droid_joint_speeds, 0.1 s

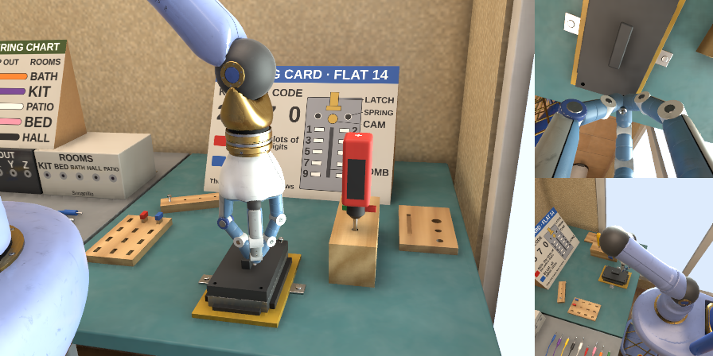R joints -8 54 -56 127 73 45 0, 338 -227 852, 0 1 -100, -18 -98 -1, 0, tips 0 -8 145, 5 3 144, -7 4 145. Torso joints 583. Base. Camera -249 -402 1197, 90 23 -36, 24 -97 -4

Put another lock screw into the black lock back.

[0.15, 0.15, 0.07, 0.04, 0.27, -0.03, -0.37, 1.00, 0.000, 0.000, 0.000, 0.000, 0.000, 0.000, 0.000, 0.000, 0.000, 0.001, 0.000, 0.000, 0.00]
